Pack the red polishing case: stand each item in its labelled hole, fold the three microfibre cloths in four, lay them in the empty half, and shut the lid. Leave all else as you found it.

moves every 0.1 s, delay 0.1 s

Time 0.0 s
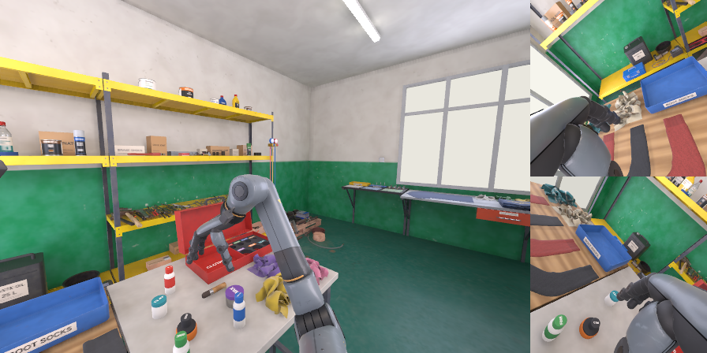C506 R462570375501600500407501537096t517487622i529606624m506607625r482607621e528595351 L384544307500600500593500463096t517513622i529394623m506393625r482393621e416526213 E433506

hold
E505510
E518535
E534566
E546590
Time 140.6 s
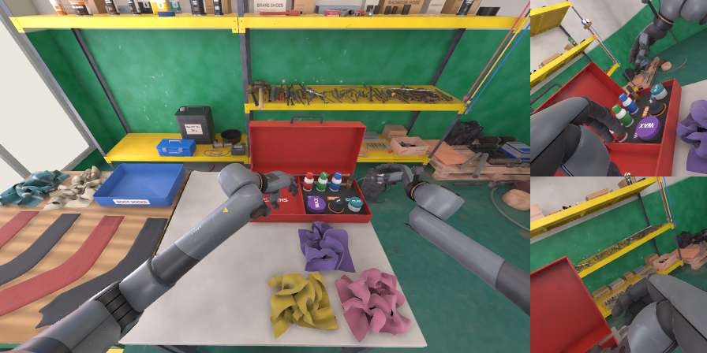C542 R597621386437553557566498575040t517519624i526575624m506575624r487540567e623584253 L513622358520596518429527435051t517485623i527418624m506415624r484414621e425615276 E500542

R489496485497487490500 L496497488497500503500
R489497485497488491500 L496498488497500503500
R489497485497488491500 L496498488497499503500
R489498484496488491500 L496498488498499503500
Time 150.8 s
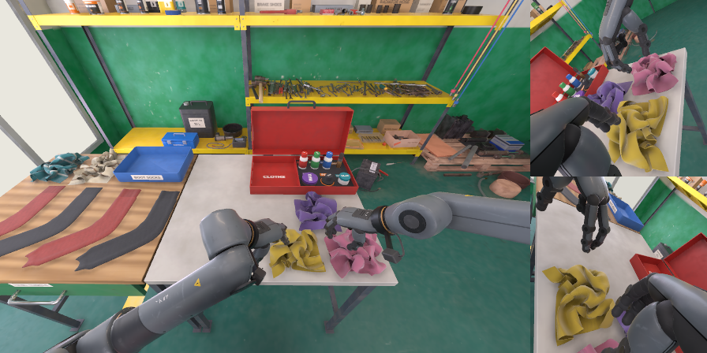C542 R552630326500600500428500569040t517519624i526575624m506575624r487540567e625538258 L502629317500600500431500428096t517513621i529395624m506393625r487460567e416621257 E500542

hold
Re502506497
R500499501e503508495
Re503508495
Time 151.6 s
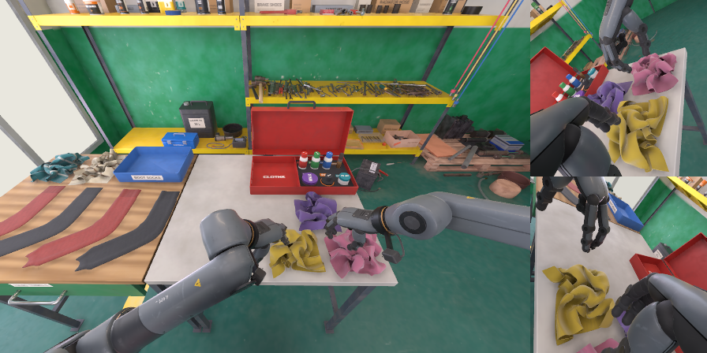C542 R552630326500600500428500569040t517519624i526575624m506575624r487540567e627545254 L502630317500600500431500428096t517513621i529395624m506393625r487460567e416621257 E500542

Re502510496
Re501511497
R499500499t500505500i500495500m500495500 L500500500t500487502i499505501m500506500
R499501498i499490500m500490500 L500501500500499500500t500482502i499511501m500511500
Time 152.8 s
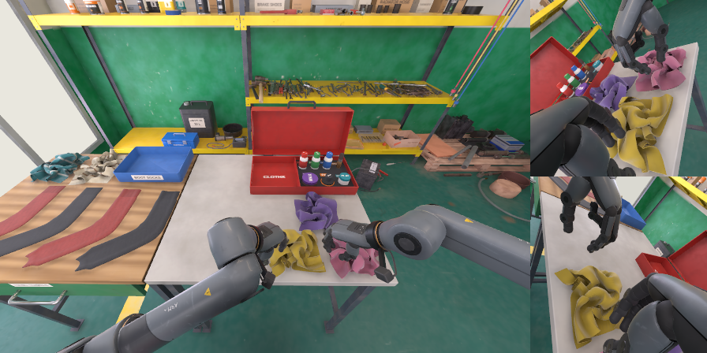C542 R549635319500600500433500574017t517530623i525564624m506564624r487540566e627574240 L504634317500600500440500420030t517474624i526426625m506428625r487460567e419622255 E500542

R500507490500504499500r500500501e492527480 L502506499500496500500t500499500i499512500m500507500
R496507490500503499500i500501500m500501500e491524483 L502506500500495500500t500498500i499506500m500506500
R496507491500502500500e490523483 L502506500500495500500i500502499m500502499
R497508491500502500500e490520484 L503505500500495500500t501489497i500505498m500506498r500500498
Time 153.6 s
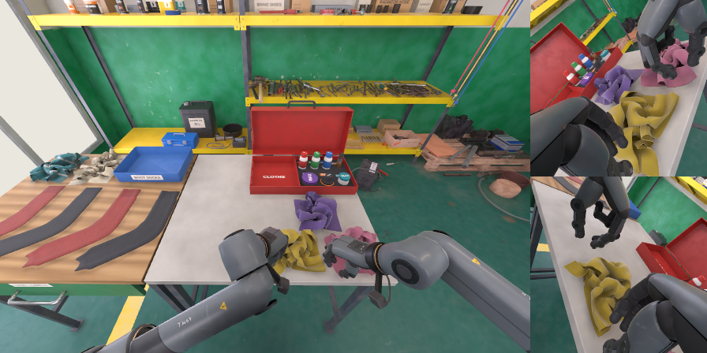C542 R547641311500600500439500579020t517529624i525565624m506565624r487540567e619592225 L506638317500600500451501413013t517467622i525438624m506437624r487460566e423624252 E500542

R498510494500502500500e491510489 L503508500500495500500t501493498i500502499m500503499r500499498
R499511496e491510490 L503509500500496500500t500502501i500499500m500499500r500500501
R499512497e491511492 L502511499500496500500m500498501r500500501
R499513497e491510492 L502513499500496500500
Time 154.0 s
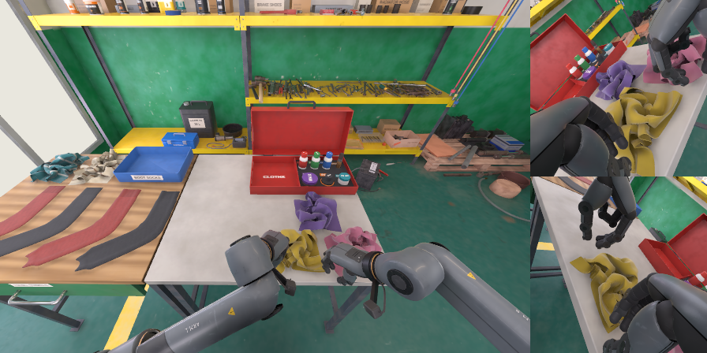C542 R547647309500600500440500580020t517529624i525565624m506565624r487540567e615597221 L508643317500600500458500409016t517469623i525436624m506437624r487460567e424625250 E500542

R500513498e490510492 L501513500
R500512499e490510493 L501513500500499500500
R500512500500501500500e491510494 L500514500
R500512500e490509495 L500514500
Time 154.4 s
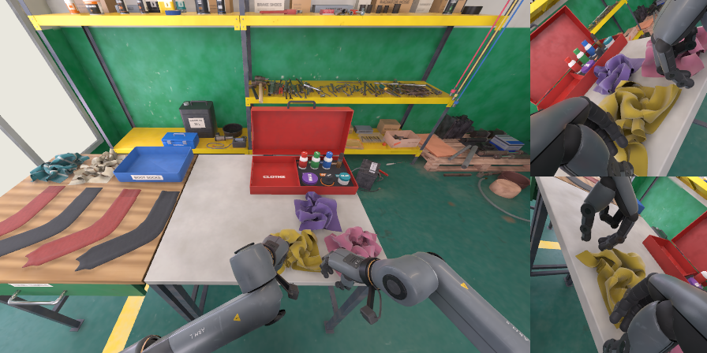C542 R547652309500600500441500580020t517529624i525565624m506565624r487540567e611601217 L508648317500600500460500409017t517470624i525436624m506436625r487460567e424626248 E500542

R500511500e490508494 L500512500
R500510500e490508495 L500511500500499500500
R500508500e491508495 L500509500
R500505499e491507495 L500505500
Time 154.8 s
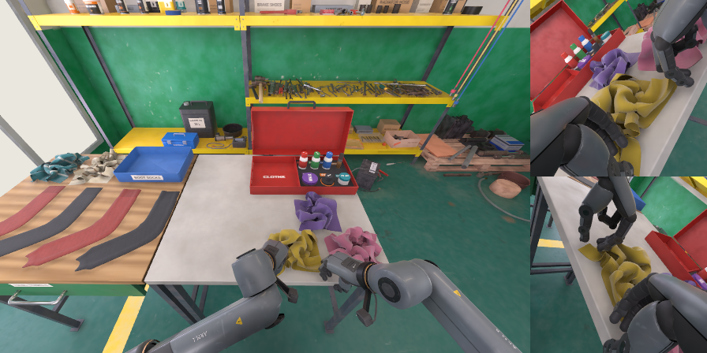C542 R547657309500600500441500581020t517529624i525565624m506565624r487540567e607605215 L508654317500600500460500408017t517470624i525436624m506436625r487460567e424626247 E500542

R500503500e493505496 L500503500
Re497503499
hold
R500499500
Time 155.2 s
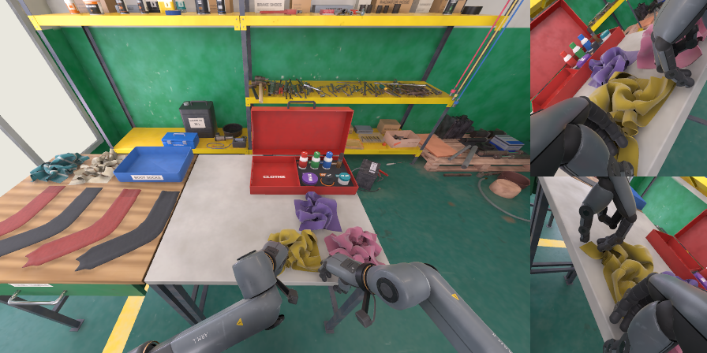C542 R547657309500600500441500581020t517529624i525565624m506565624r487540567e605606214 L508654317500600500460500408017t517470624i525436624m506436625r487460567e424626247 E500542

hold
hold
Re496503499
R499501502e492506499
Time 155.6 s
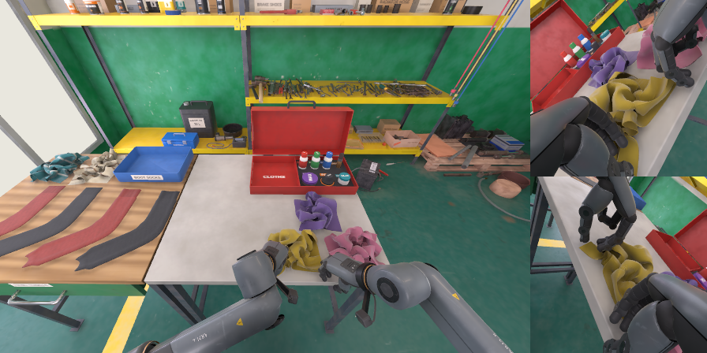C542 R547657309500600500441500581020t517529624i525565624m506565624r487540567e605607214 L508654317500600500460500408017t517470624i525436624m506436625r487460567e424626247 E500542

R499501504e491508501 L500501500500501500500
R499501505e491509503 L500503500
R499501507500499499500e494507506 L500503500500501500500
R498501508 L500502499500501500500
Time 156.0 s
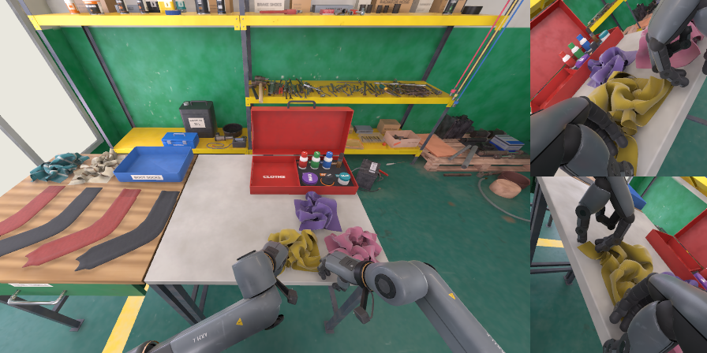C542 R546658312500600500440500580020t517529624i525565624m506565624r487540567e601611215 L508655317500600500459500409017t517470624i525436624m506436625r487460567e423626247 E500542

R497501508500500500500 L500503499500501500500
R497500508 L500503499500501500500
R497500507 L500503499500501500500
R497500507 L500503499500501500500
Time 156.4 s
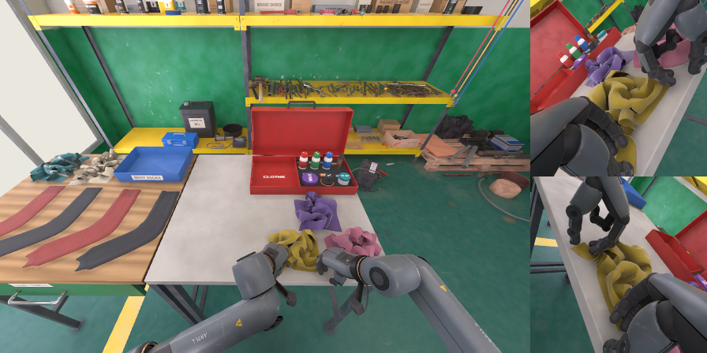C542 R545658315500600500440500580020t517529624i525565624m506565624r487540567e600612218 L508657316500600500458500409017t517470624i525436624m506436625r487460567e423626246 E500542

R496499508 L500502499500501500500
R496499508 L500502500500501500500
R497500508 L500503500500501500500
R497500507 L500503499500501500500
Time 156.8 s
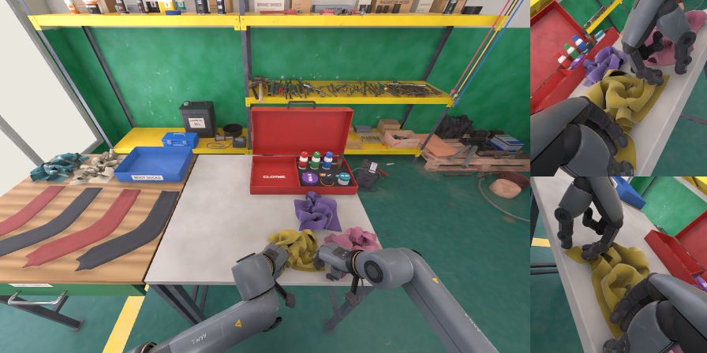C542 R543658318500600500440500580020t517529624i525565624m506565624r487540567e599614222 L508658316500600500457500410017t517470624i525436624m506436625r487460567e422625246 E500542

R497500507 L500503499500501500500
R498500506 L500502500500501500500
R498500504 L500501500
R499500502
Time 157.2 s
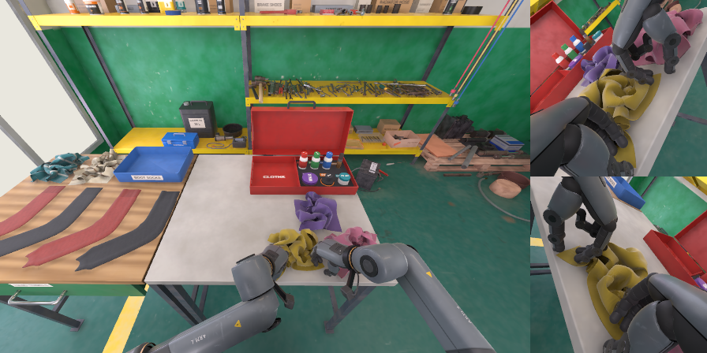C542 R542658321500600500440500580020t517529624i525565624m506565624r487540567e599615225 L508659316500600500455500411017t517470624i525436624m506436625r487460567e422625246 E500542

hold
hold
hold
hold
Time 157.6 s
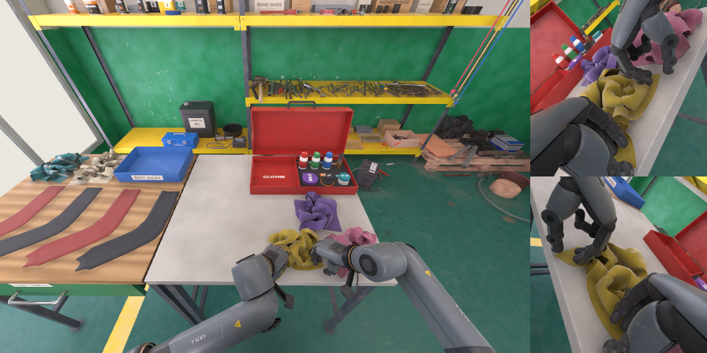C542 R542658321500600500440500580020t517529624i525565624m506565624r487540567e599616225 L508659316500600500455500411017t517470624i525436624m506436625r487460567e422625246 E500542

L500501500
L500502500
L500503499
L500503499
hold
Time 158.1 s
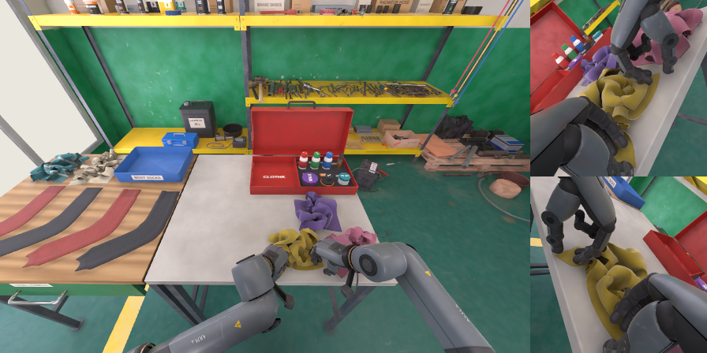C542 R542658321500600500440500580020t517529624i525565624m506565624r487540567e599616225 L508659316500600501455501410017t517470623i525436624m506436624r487460567e422625246 E500542

Lt500501500
hold
Li500499501m500499500
Lt500498500i500501500m500502500
Lt500495500i500504500m500505500
Li500505500
Lt500495500m500505500
Lt500496500i500505500m500505500
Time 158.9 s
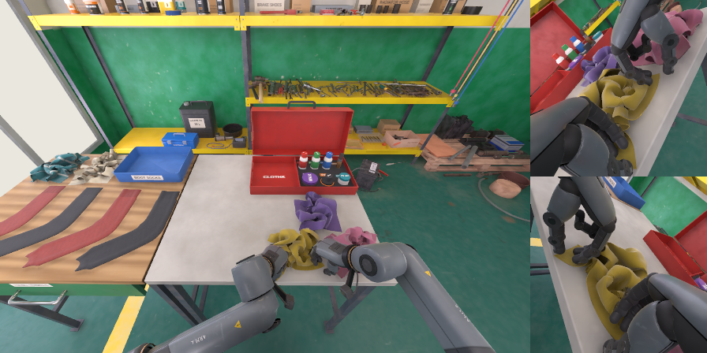C542 R542658321500600500440500580020t517529624i525565624m506565624r487540567e599616225 L508659316500600501455501410009t517466624i525439625m506441624r487460567e422625246 E500542

Lt500496500i500505500m500505500
Lt500496500i499506500m500505500
Lt500496500i499506500m500505500
Lt500495500m500505500
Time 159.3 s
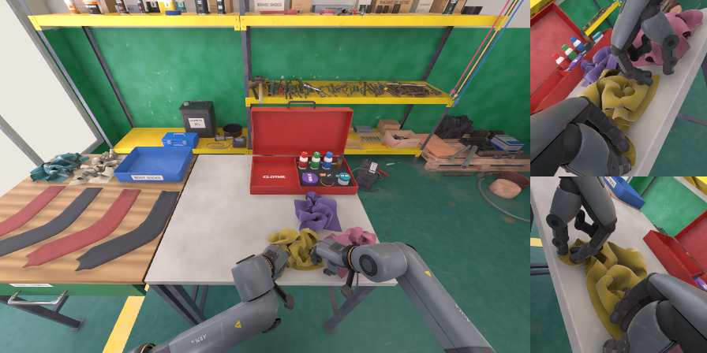C542 R542658321500600500440500580020t517529624i525565624m506565624r487540567e599616225 L509659316500600501455501411000t517462624i524443625m506447625r487460567e422625246 E500542

Lt500494500i500501499m500505500
Lt500494500
Lt501494498i499506498m500503498
Lt502484494i499513497m500507496r500500498
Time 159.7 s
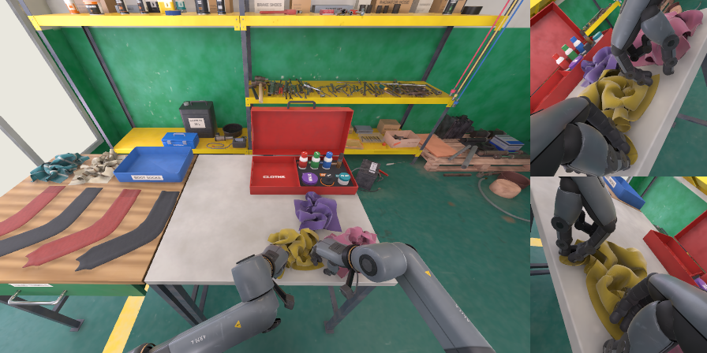C542 R542658321500600500440500580020t517529624i525565624m506565624r487540567e599616225 L508659316500600501455501411000t516458625i524445625m506451625r487460567e422625246 E500542

Lt503476488i499517494m500511493r500500497
Lt503474488i499516494m500513493
Lt504475488r500500497
Lr500500497
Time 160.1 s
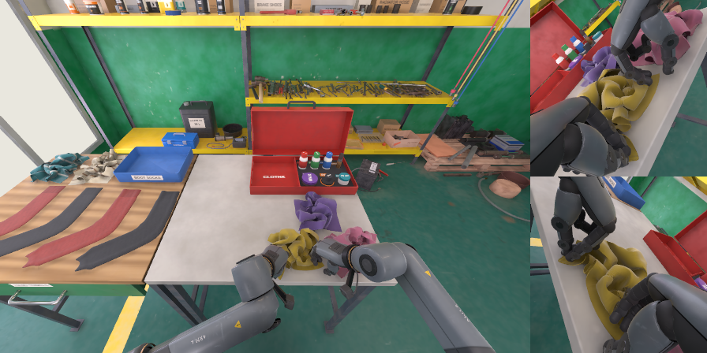C542 R542658321500600500440500580020t517529624i525565624m506565624r487540567e599616225 L508659316500600501455501411000t516456623i524449625m506453624r487460564e422625246 E500542

Lr500500497
L500503500t504474488r500500497
Lr500500497
Li499515493
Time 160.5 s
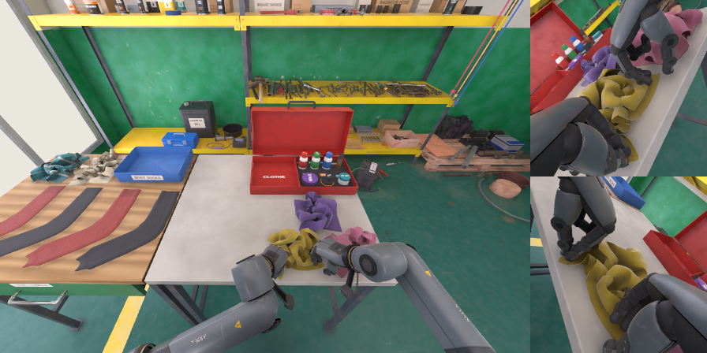C542 R542658321500600500440500580020t517529624i525565624m506565624r487540567e599616225 L509659316500600501455501411000t516456623i524449625m506453624r487460560e422625246 E500542

Lm500511493r500499498
hold
hold
L499502499r500499499
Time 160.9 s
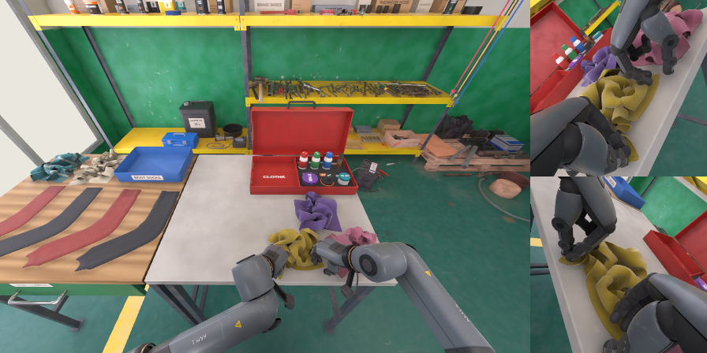C542 R542658321500600500440500580020t517529624i525565624m506565624r487540567e599616225 L509659316500600501455501410000t516456623i524449625m506453624r487459558e422625246 E500542

L499500499
L499497500r500499499
L499493500
L498490500
L498488500
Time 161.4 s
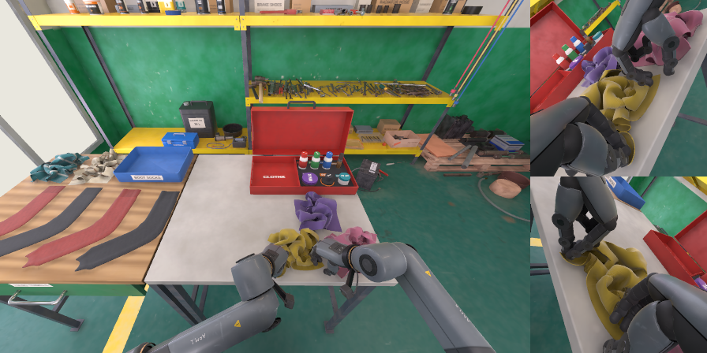C542 R542658321500600500440500580020t517529624i525565624m506565624r487540567e599616225 L508656316500600500455500411000t516455623i524448625m506453624r486457556e422625246 E500542

L499487500
L499488500
L499489500t501502501i500500499m500496501r500501503
L499490500r500502506
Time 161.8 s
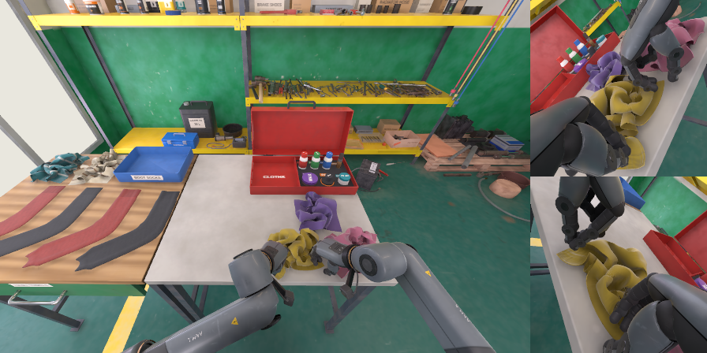C542 R542658321500600500440500580020t517529624i525565624m506565624r487540567e599616225 L507651316500600500455500411000t516456624i524448625m506452624r487458557e422625247 E500542

L499492500t500501500r500502507
L500496500t500499499i500503499r500501505
L500499500t500497499i500504499m500500499
Lt500498499
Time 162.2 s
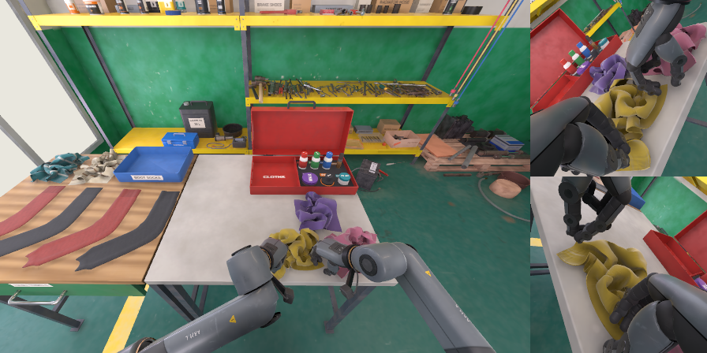C542 R542658321500600500440500580020t517529624i525565624m506565624r487540567e599616225 L507649316500600500455500411000t517457623i524447625m506450624r487460564e422625248 E500542

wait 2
Li500503499
Lr500500499
Lt500498499
R499499500
R499498500
R500496501 Lr500499499
R500493501 Lr500499498
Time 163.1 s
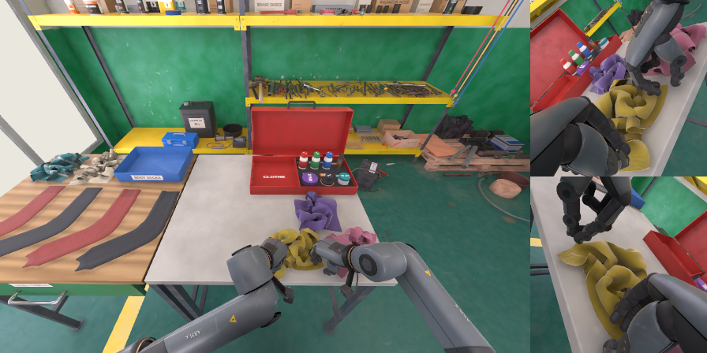C542 R542657321500600500440500580020t517529624i525565624m506565624r487540567e599616225 L507649316500600500455500411000t517457623i524447625m506450624r487460563e422625248 E500542

R500493502501501501500
R500495504502502501500e495504498 Li500502499
R500498505502502502500e490507496 Lt500498499
R500500506503502502500e488507495
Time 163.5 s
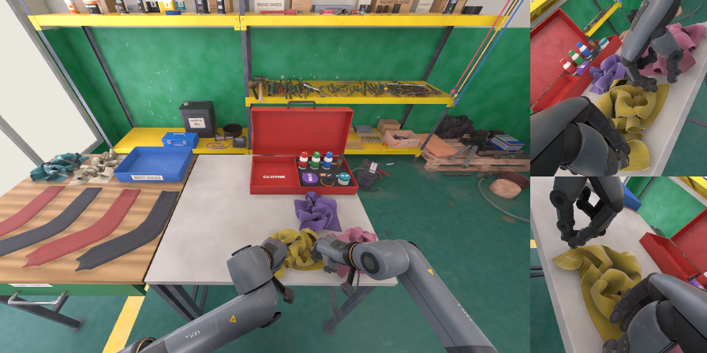C542 R542655322499600502442498581020t517529624i525565624m506565624r487540567e596617225 L507649316500600500455500411000t517457623i524447625m506450624r487459562e422625248 E500542

R500500506503503502500e489505496
R500500506503503501500
R500500506503502501500 L500500500
R500500507503502502500
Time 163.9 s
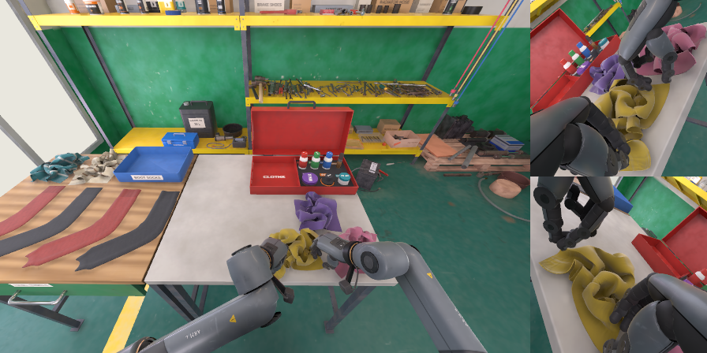C542 R542655325496600506445493583020t517529624i525565624m506565624r487540567e593619223 L507649316500600500455500411000t517457623i524447625m506450624r487459562e422625248 E500542

R500501506502503502500
R500504505502502501500
R500507503502501501500
R500508501 Lt500499499m500499501
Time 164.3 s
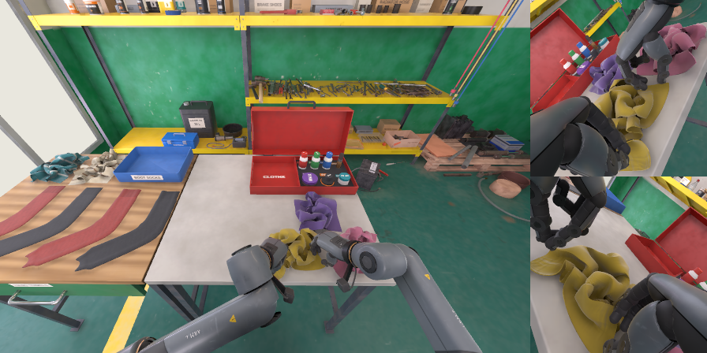C542 R542656328494599510448489585020t517529624i525565624m506565624r487540567e592619223 L507649316500600500455500411000t517457623i524447625m506450624r487459562e422625248 E500542

R500507500
R500506500 Li500501500
hold
hold
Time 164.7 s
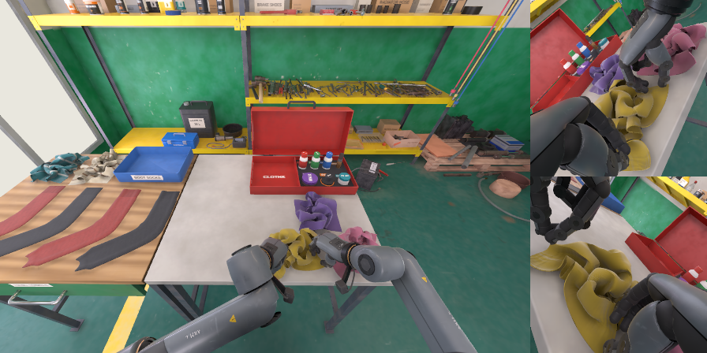C542 R542658328494599511448488585020t517529624i525565624m506565624r487540567e591620223 L507649316500600500455500411000t517458622i524447625m506450624r487459562e422625248 E500542

hold
R500503500498500499500
R500504501496500498500 Li500502499
R500504501496500497500
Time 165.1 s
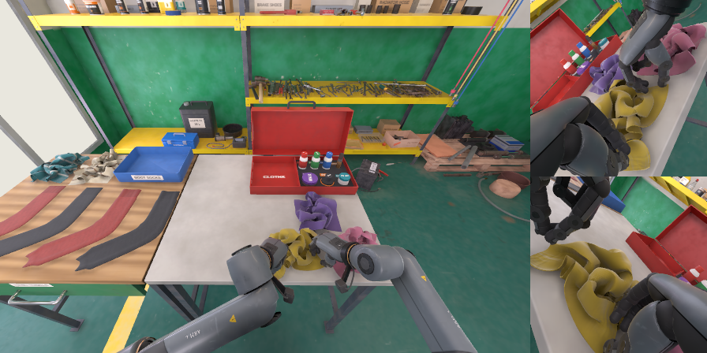C542 R542658328495600507448491585020t517529624i525565624m506565624r487540567e591620224 L507649316500600500455500411000t517458622i524447625m506449624r487459562e422625248 E500542

R500503501496500497500
Ri500500501
hold
hold
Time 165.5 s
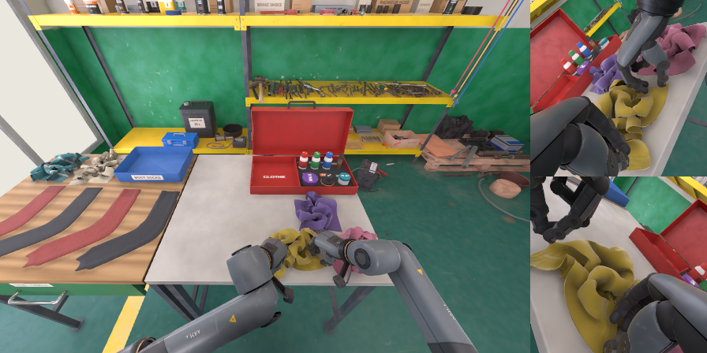C542 R541658328497600505448494585020t517528624i525565625m506565624r487540567e591620226 L507649316500600500455500411000t516458622i524447625m506449624r487459562e422625248 E500542

Li500501500
Rt500502500i500497500m500499500
Rt500505500i499494500m500496500 Lm500500499
Rt500505500i499493499
Rt500505500i499493499m500495500
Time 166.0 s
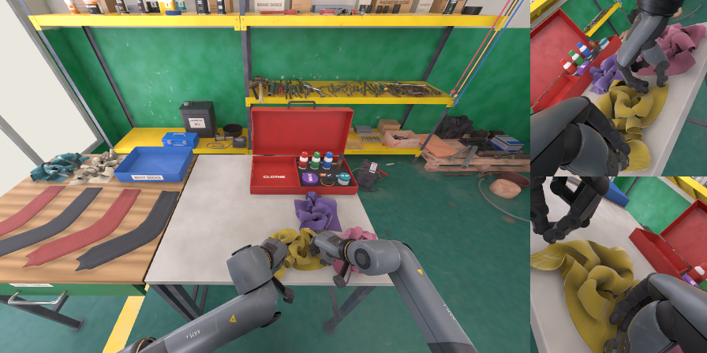C542 R541658328497600505448494585014t517531624i525562625m506562624r487540567e591620226 L507649316500600500455500411000t517458622i524447625m506450624r487459562e422625248 E500542

Rt500505500i499493499m500495500
R501503499t500505500m500495500
Rt500505500i499494500m500495500
Rt500506500i500497500m500495500 Li500502499
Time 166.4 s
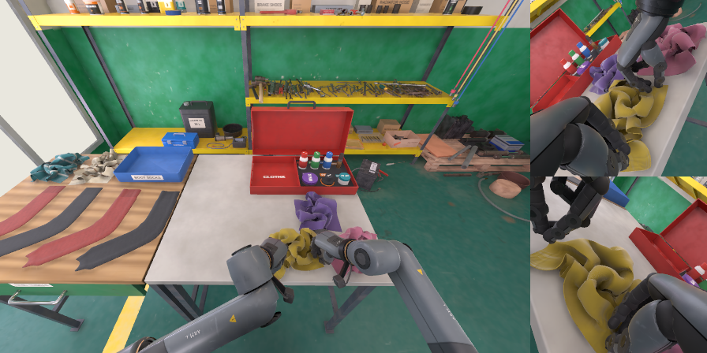C542 R542658328497600505448494585003t517537624i524557625m506556625r487540567e591620226 L507649316500600500455500411000t517458622i524447625m506449623r487459562e422625248 E500542

Rt500506499i500499499m500495500
Rt500507499m500495500
Rt501507499m500495500
Rm500496500
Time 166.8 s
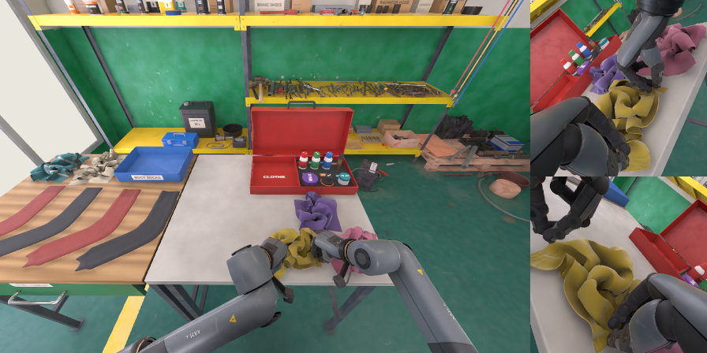C542 R542658328497600505448494585000t516541624i524558625m506551625r487540567e591620226 L507649316500600500455500411000t517458622i524447625m506449623r487459562e422625248 E500542

Rt502509497i499494499m500496498r500500499
Rt502519492i499488496m500491494r500500497
Rt504527487i499484494m500487492
Rr500500497
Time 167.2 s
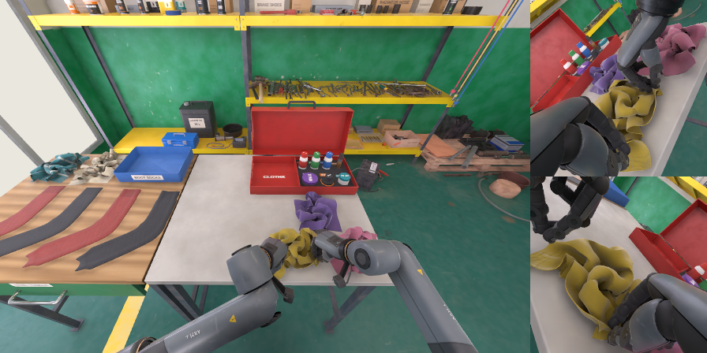C542 R542658328497600505448494585000t517543624i524556625m506549624r487540565e591620226 L507649316500600500455500411000t517458622i524447625m506449623r487459562e422625248 E500542

Rr500500497 Lm500501501
Rr500500497
Rr500500497 Lm500501500
Rr500500497
